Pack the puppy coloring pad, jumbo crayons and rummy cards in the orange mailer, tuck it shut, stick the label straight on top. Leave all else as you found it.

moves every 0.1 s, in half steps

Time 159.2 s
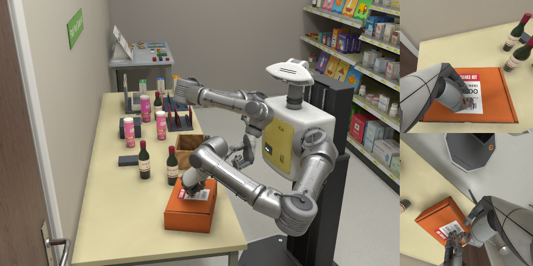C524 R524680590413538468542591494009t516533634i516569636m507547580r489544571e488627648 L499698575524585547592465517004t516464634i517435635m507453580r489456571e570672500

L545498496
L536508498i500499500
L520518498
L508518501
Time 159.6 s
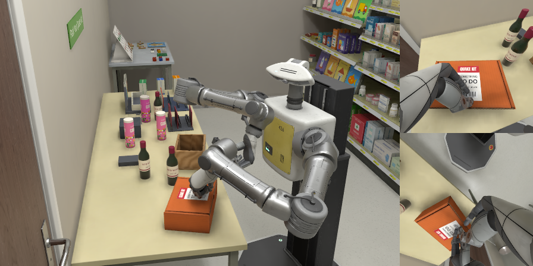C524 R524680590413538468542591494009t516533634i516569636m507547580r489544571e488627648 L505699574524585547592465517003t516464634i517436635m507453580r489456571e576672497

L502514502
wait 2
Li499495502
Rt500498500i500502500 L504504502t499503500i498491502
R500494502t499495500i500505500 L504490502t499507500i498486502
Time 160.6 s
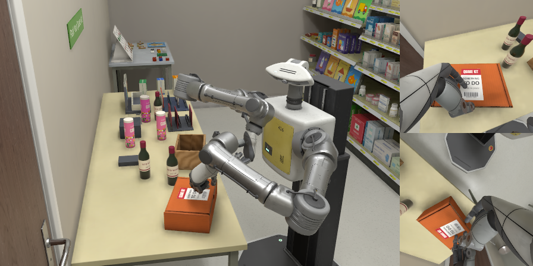C524 R525677591413538467542591494025t514522634i516580636m507547580r489544571e490621650 L506690571524585547592465517027t514476634i515414635m507453580r489456571e578667496

R518472540t498489500i500511500 L520432420t498511500i501495500
R518474542 L519438409t498510500i501495500
R518474542 L519442407
R518474542 L519444411
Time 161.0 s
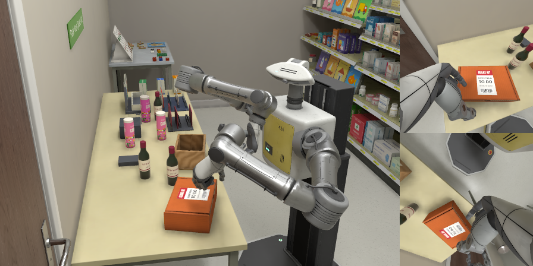C524 R528672600413538467542591494041t512511634i516590636m507547580r489544571e490616654 L509677552524585547592465517041t512488634i516409635m507453580r489456571e589660493

R518476540e510466521 L518448419
R513482531e514462523 L514458441i500501500
R510488521e512468519 L510472463
L506486482
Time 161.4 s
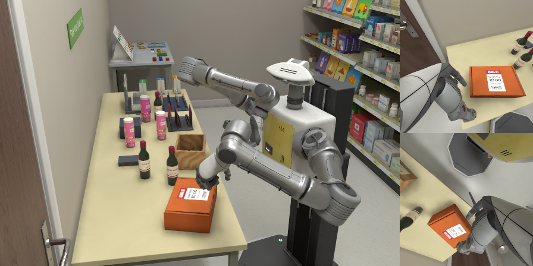C524 R531668606413538467542591494042t512511634i516591636m507547580r489544571e493608658 L512668539524585547592465517043t512490634i516409635m507453580r489456571e595657492

R502498504500500500500
hold
hold
hold
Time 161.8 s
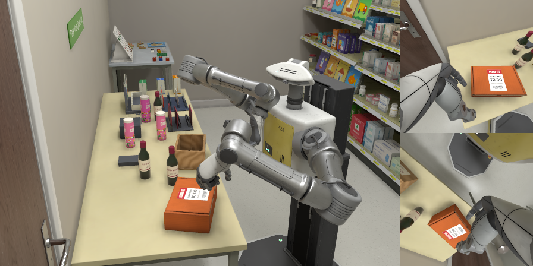C524 R531668606413538467542591494042t512511634i516591636m507547580r489544571e493608658 L512668537524585547592464517042t512490634i516409635m507453580r489456571e596656492

hold
hold
hold
hold
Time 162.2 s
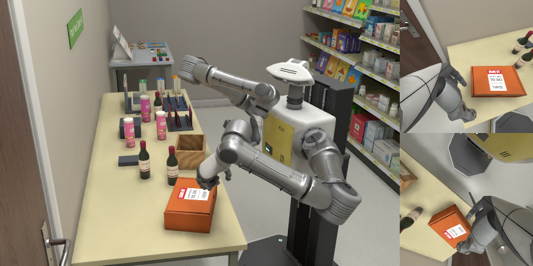C524 R531668606413538467542591494042t512511634i516591636m507547580r489544571e493608658 L512668538524585547592464517042t512490634i516409635m507453580r489456571e596656492

hold
hold
hold
hold
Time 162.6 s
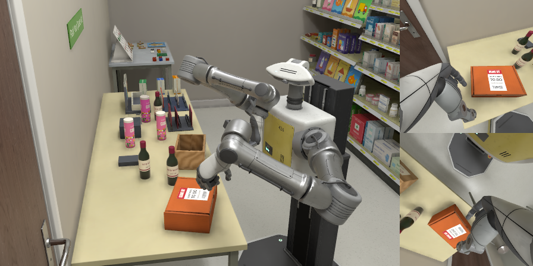C524 R531668606413538467542591494042t512511634i516591636m507547580r489544571e493608658 L512668538524585547592464517042t512490634i516409635m507453580r489456571e596656492

done
